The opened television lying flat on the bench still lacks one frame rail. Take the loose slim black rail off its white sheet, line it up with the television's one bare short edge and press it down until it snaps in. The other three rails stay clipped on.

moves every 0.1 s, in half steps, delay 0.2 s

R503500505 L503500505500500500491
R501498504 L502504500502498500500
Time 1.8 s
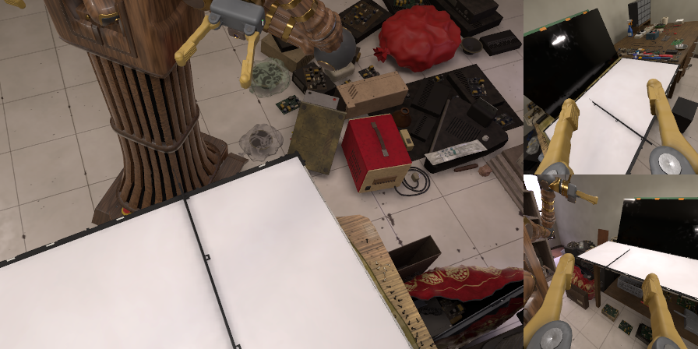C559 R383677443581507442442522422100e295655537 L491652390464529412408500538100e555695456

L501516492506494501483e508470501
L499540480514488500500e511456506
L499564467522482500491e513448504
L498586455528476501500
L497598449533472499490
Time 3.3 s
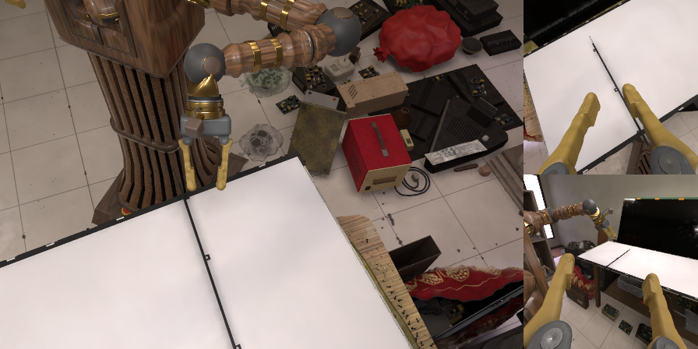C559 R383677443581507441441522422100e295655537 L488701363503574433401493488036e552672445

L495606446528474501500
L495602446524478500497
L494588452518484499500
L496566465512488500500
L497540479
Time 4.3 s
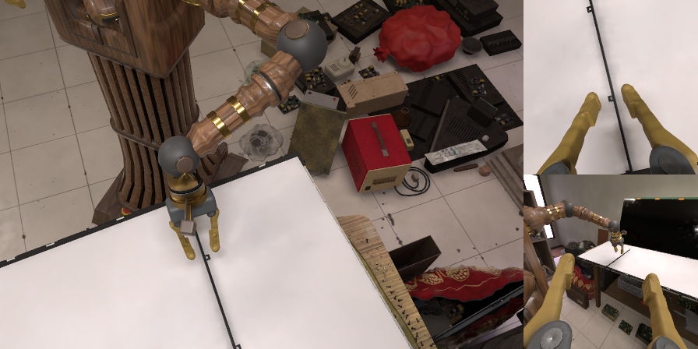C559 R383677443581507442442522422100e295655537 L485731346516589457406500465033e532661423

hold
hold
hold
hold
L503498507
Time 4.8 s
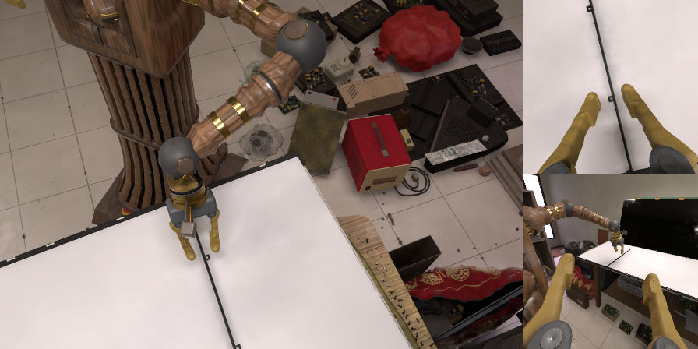C559 R383677443581507442442522422100e295655537 L486731346516589458406500465033e532661423

L505496509
hold
hold
hold
hold
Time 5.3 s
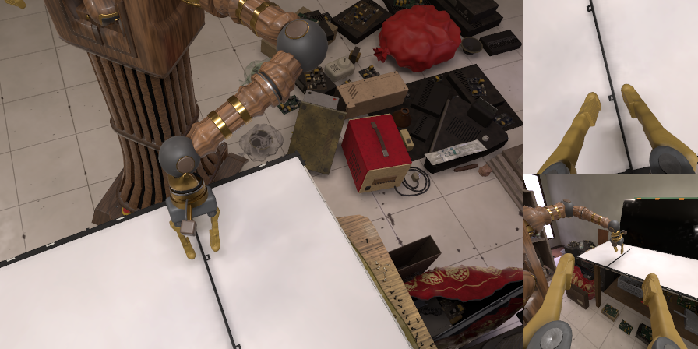C559 R383677443581507442442522422100e295655537 L486731346516589458406500465033e533661423

L504506501500500500497
L507518495500500500494
L510536488
L511548482e456524462
L512550480e454524462
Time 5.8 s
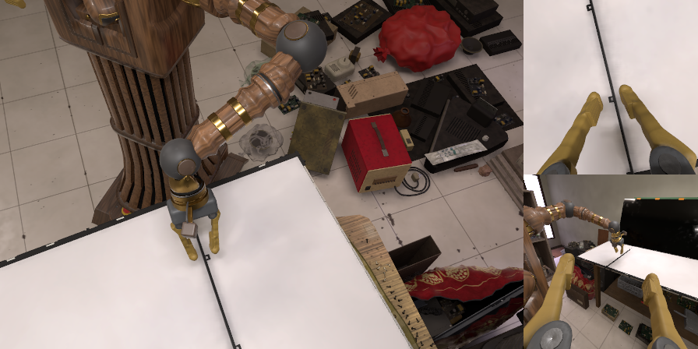C559 R383677443581507442442522422100e295655537 L486732346516589458406500465027e532661423

L511546484
L510532490498498500500
L507518495
L504508499
hold
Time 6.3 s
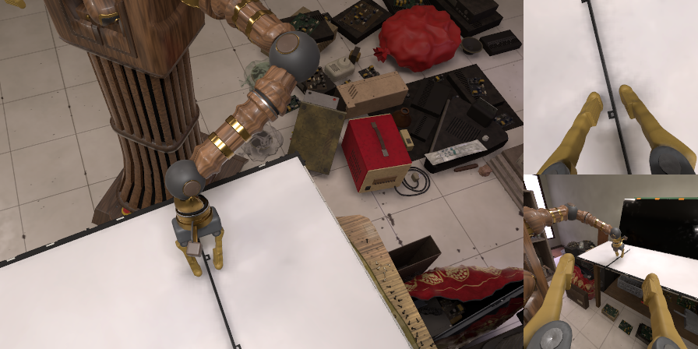C559 R383677443581507442442522422100e295655537 L488742341516589458406500465027e529665420

hold
hold
L503498507500500500473
hold
hold
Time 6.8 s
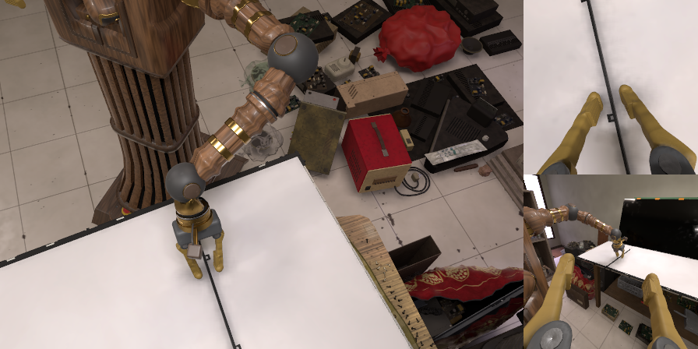C559 R383677443581507442442522422100e295655537 L488743340516589457407500464027e529665419

hold
hold
hold
L503490505
L503478505
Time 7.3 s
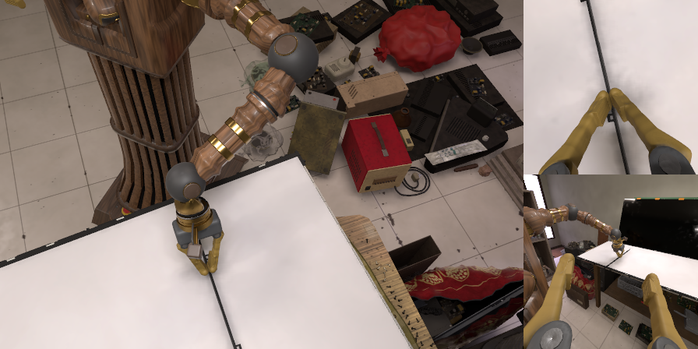C559 R383677443581507442442522422100e295655537 L488743341516589457407500464000e529665420

L503468505
L503462505
L503468505
L501478504
hold
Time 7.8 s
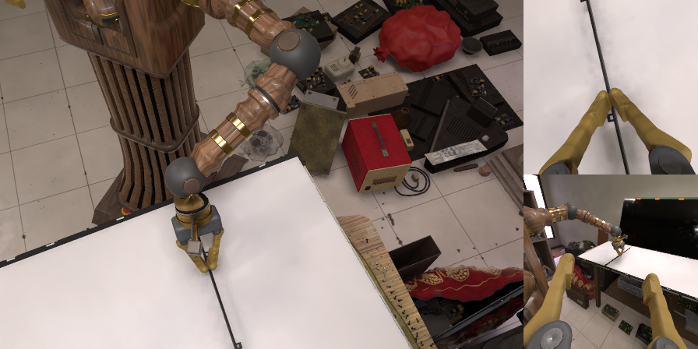C559 R383677443581507442442522422100e295655537 L488738340516589457407500464000e530664420

hold
hold
hold
L503496507500506500500
L501496506500514500500
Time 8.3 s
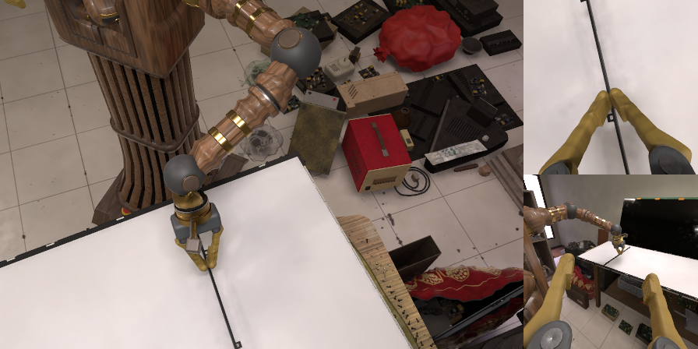C559 R383677443581507442442522422100e295655537 L488737340516589457407500464000e530663421

L496494510500526502500
L494492511500534502500
L490492512500542502500
L485492516500546500500
L481494519500548502500
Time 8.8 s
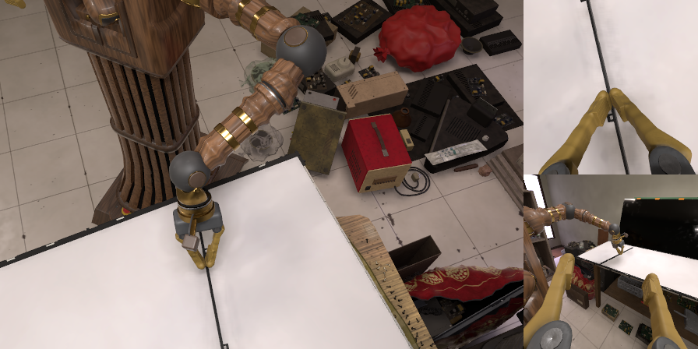C559 R383677443581507442442522422100e295655537 L487736341510589456403499476000e532664423

L476496524500550502500
L473496528500550502500
L471496529500550502500
L466498531500550502500
L464498532500550502500
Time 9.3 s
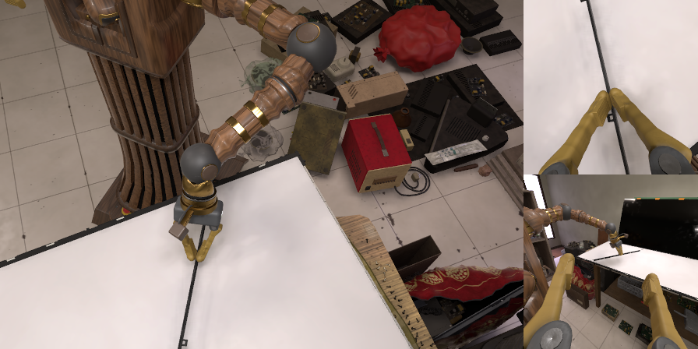C559 R383677443581507442442522422100e295655537 L481735345491589455401498515000e538665427

L461498536500550502500
L459498538500548502500
L461498540502548500500
L459498540502550500500
L459498540502550500500
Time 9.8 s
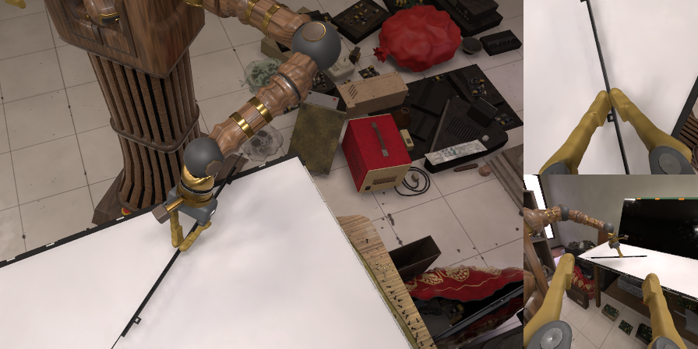C559 R383677443581507442442522422100e295655537 L474735350476589460412497547000e540667429

L459498540500550502500
L461498538500550502500
L463498538502550502500
L465498537502550502500
L466500535502550500500
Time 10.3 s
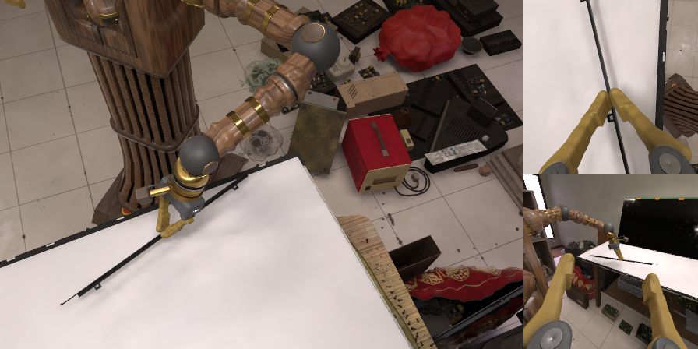C559 R383677443581507442442522422100e295655537 L464735358462588473437497578000e540667429

L468504533502550500500
L470506531502550500500
L477510528502548502500
L479514527500548502500
L484516522500548500500
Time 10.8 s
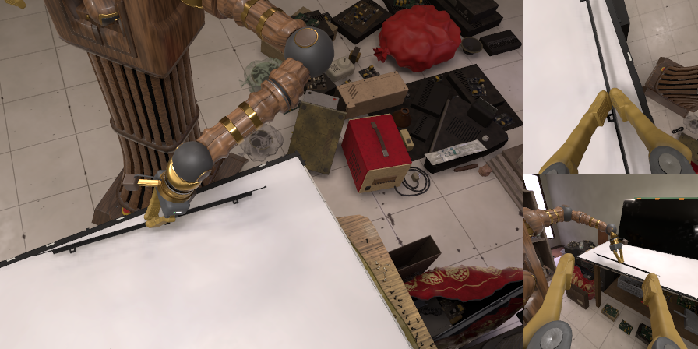C559 R383677443581507442442522422100e295655537 L457736364455588488466495594000e537667426

L488520520500548500500
L493522515502542500500
L496522511502532500500
L499518508500520500500
L501514508
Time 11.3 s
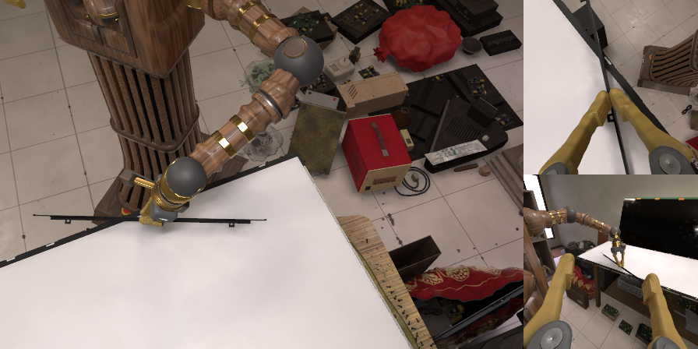C559 R383677443581507442442522422100e295655537 L453741368453588506502494600000e532669421

hold
L503502505500500500511
L503500505
hold
hold
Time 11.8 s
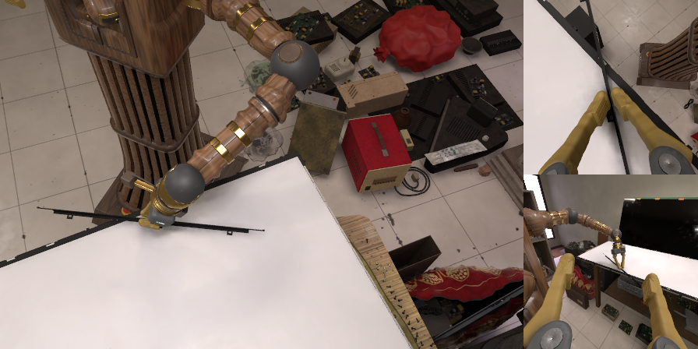C559 R383677443581507442442522422100e295655537 L453743369453588509509494599013e530670420

hold
hold
L501488504494498497510
L501478504489496494511
L495468507479490490500
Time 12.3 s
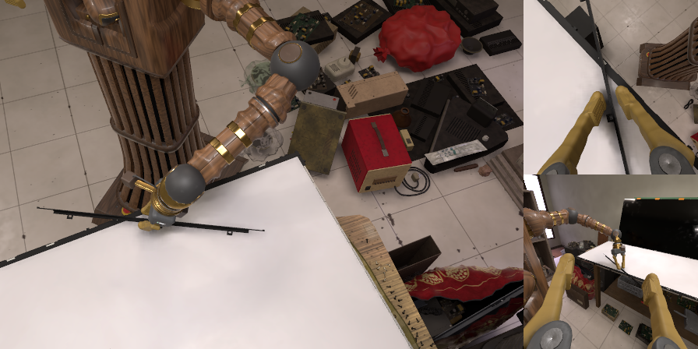C559 R383677443581507442442522422100e295655537 L453743369453588509509494599017e530670420

L485464514470486487500
L474472520464484486500e483474491
L465482524460482485504e472476483
L458490529458482485500e458480473
L456494531458482483500
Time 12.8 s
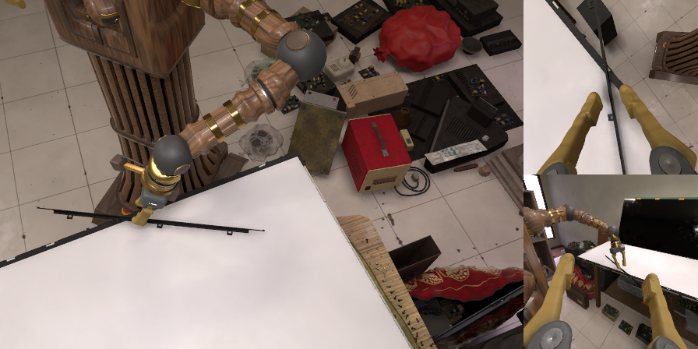C559 R383677443581507442442522422100e295655537 L450738370461591489501512599031e533666422

L454494531458482485500
L454496531458480485500
L454496529456480484500
L455496527456480484503
L456498523456480484503
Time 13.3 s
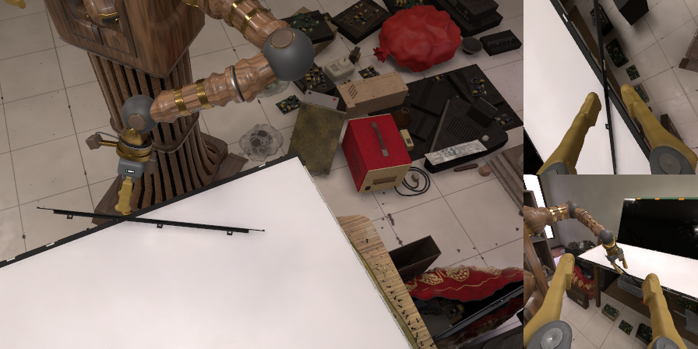C559 R383677443581507442442522422100e295655537 L440737376476587457491542590032e526662419

L458500519458480487500
L458502517458482485500
L461504516458482485500
L460504518456482484500
L460504518456480484500
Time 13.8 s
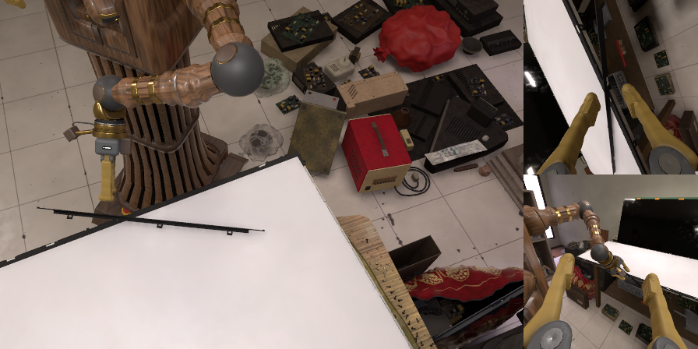C559 R383677443581507442442522422100e295655537 L431737380493571430486569571035e504661408

L460504518456480484500
L465506516458480483500
L472510511458480483500e370544512
L481512507458480483500e370538524
L485514504456482482500e373528533
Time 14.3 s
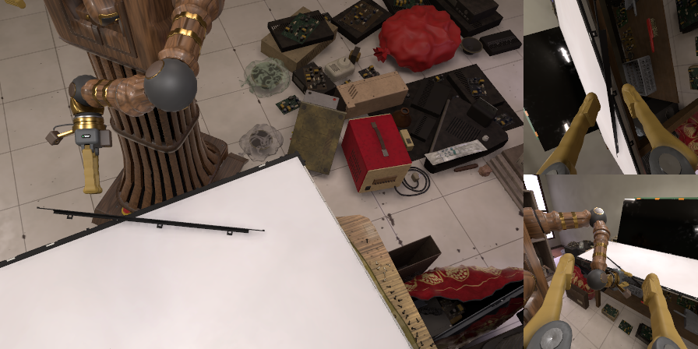C559 R383677443581507442442522422100e295655537 L423739382512545411488589544035e474668405

L490514500456482484500e379530540
L494514499458482485500e393532545
L496514499462482485500e405540547
L496510499469486489500e422534543
L498508502479490492500e446528533
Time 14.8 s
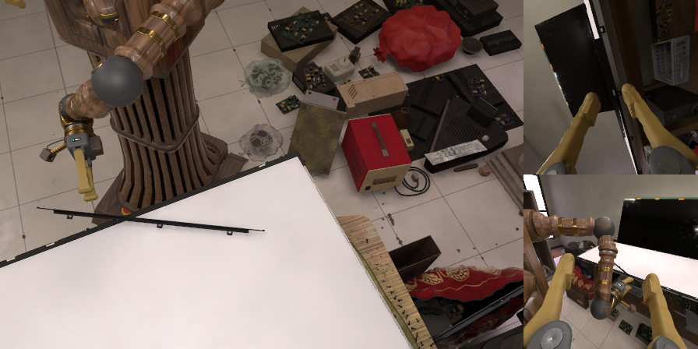C559 R383677443581507442442522422100e295655537 L420742382528513405495599512035e448675412

L502498502487494496500e468518521
hold
hold
L503496505
hold
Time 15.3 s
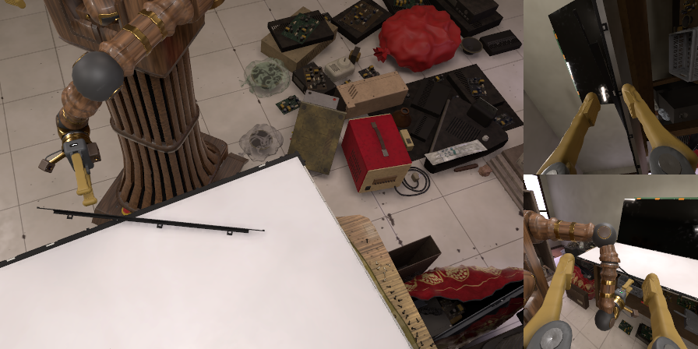C559 R383677443581507442442522422100e295655537 L419744381533500406499600500035e437679418

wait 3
L506494503
hold
hold
L503494505
hold
hold
L507494497498498500493
L510494488498498500489e495498503
L515494472e489494506
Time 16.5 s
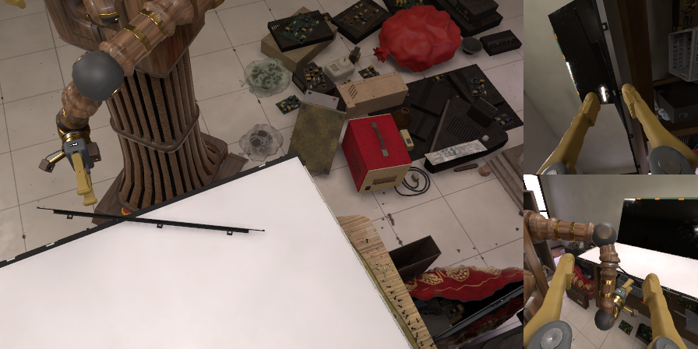C559 R383677443581507442442522422100e295655537 L419744382533501406499600500035e437679418

L517496462e486490508
L517496460500498500500e495494503
L516496464e502500498
L513498474
L511498484500500500497
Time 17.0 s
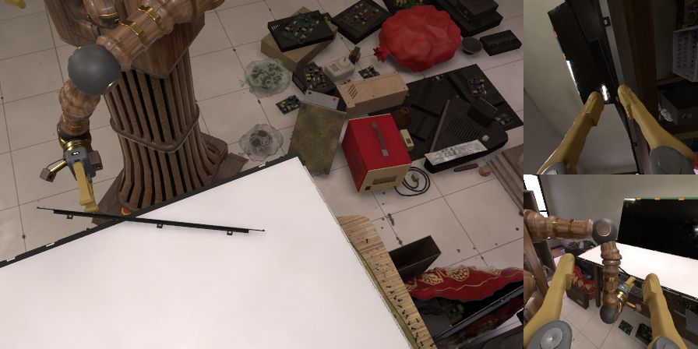C559 R383677443581507442442522422100e295655537 L422743375535499406500600499024e436675419

hold
hold
L504500503
L504500503500500500479
hold
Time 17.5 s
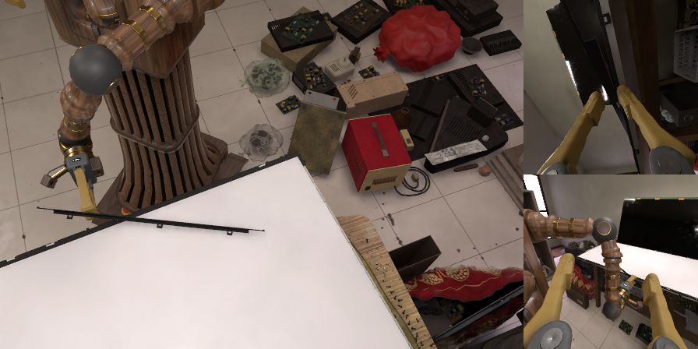C559 R383677443581507442442522422100e295655537 L423743371535499406500600499021e437674418

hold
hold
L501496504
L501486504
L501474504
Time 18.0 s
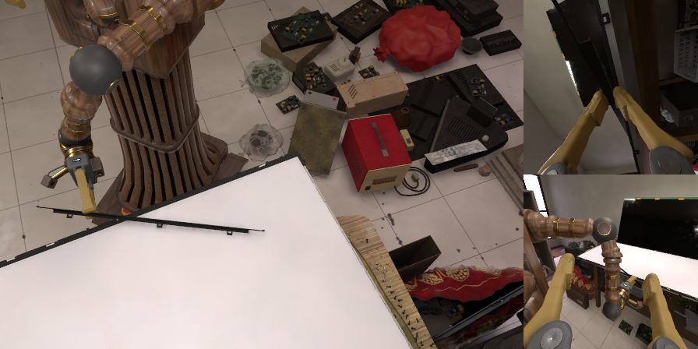C559 R383677443581507442442522422100e295655537 L423743371534499406500600499010e437674418

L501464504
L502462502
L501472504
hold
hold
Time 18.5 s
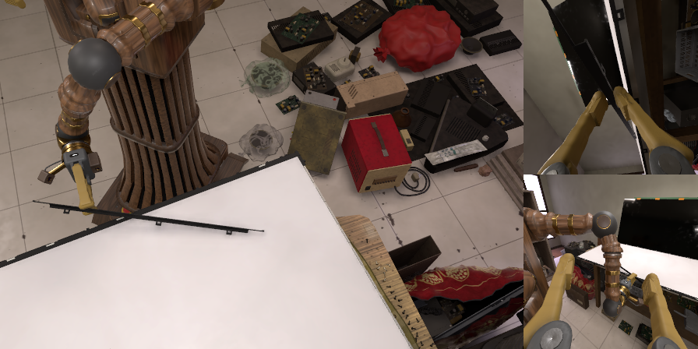C559 R383677443581507442442522422100e295655537 L423738371534499406500600499012e438670418

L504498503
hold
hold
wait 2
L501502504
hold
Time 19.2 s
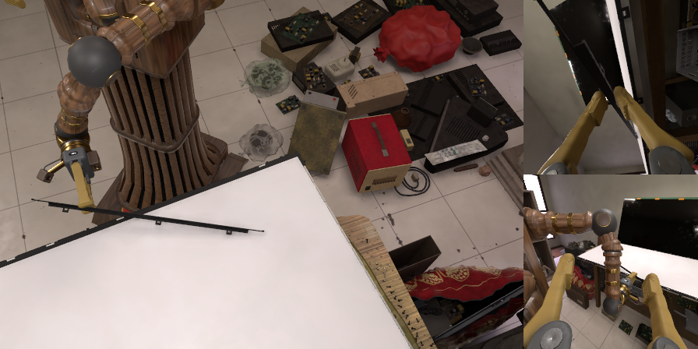C559 R383677443581507442442522422100e295655537 L423736371535499406500600499012e438668418

hold
hold
L510496504504504501500e500498500
L521494506510508500500e502482500
L541488507519514497500e514450498
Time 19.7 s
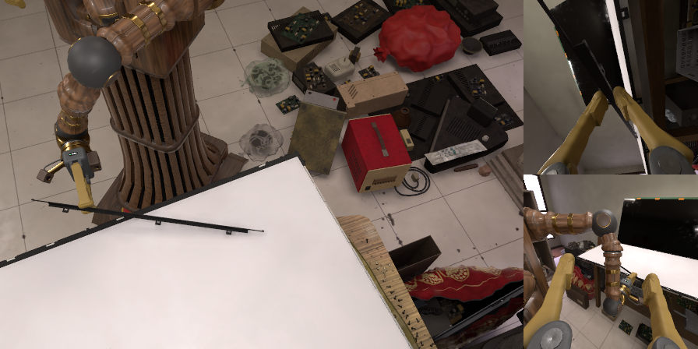C559 R383677443581507442442522422100e295655537 L423737371534499406500600499010e438669418

L557484510528518493500e534430494
L571480512534522492500
L579480514536524490500
L587486515537524488500
L593490516537524488500
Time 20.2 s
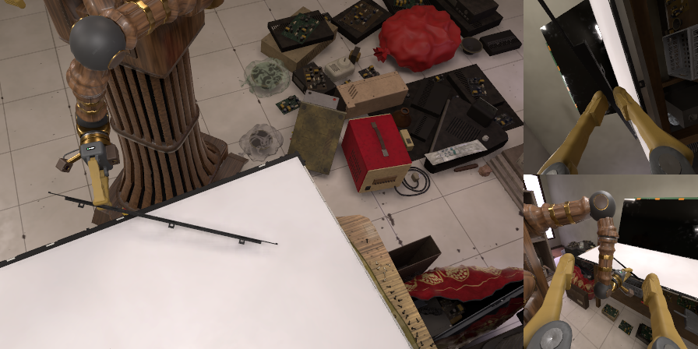C559 R383677443581507442442522422100e295655537 L431734372524512404504599513010e443656417

L597494517537526486500
L601496517537526484500
L604498520537526484500
L608500521536526482500
L610502519534526479500
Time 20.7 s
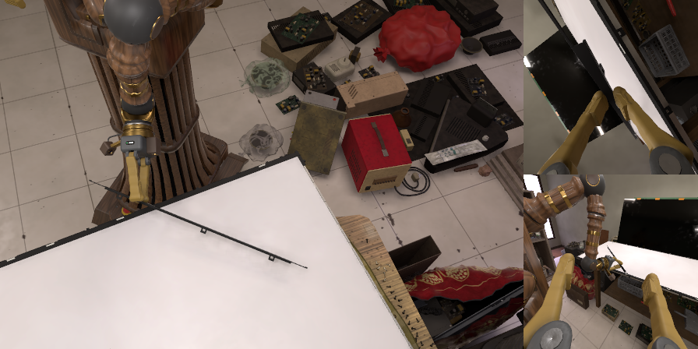C559 R383677443581507442442522422100e295655537 L453732374506539408520590539010e462639416

L612502519534526479500e588446531
L614502520534526477500e581450536
L616502520533528475500e572454539
L620502521531528473500e566462540
L625502519529526473500e558470538
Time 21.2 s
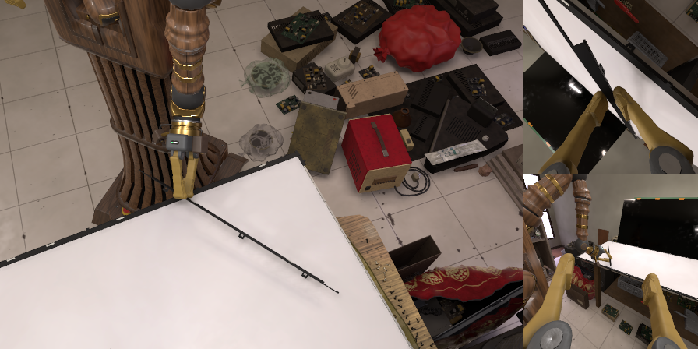C559 R383677443581507442442522422100e295655537 L476733377496561421541574554010e485625422

L626502520529526473500e553478535
L628504520529526471500e548486530
L630506520528526468500
L630510520526526468500
L630512520524526466500
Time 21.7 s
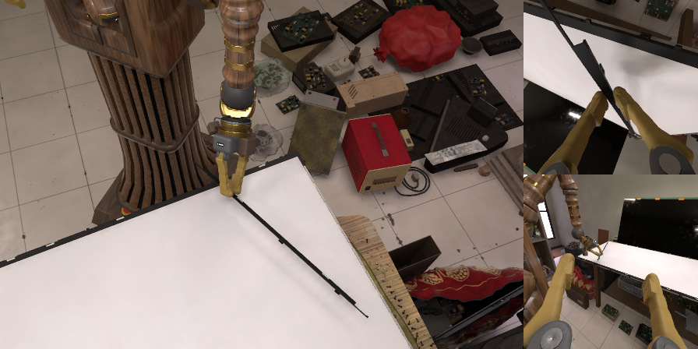C559 R383677443581507442442522422100e295655537 L501734381494577437565551556010e503617433

L632512521524526466500
L632512521522526465500
L632512521520526465500
L630514520518526465500
L623514517518524467500
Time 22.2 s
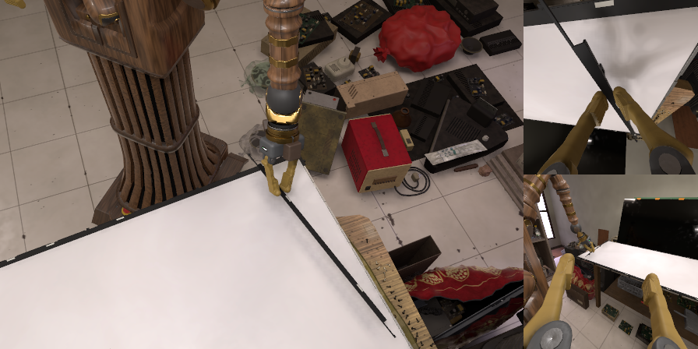C559 R383677443581507442442522422100e295655537 L528737384503587451585524548010e517618441

L601510515515518474500
L575504511510514479500
L543500507
hold
hold
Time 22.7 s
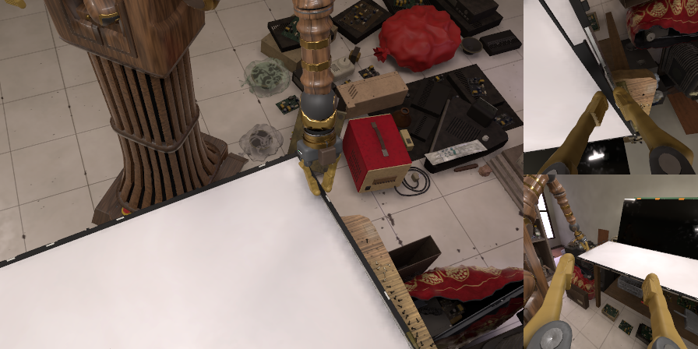C559 R383677443581507442442522422100e295655537 L548740387513591460593503536010e527622444

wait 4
L502496502
hold
hold
L504502503
L504508503
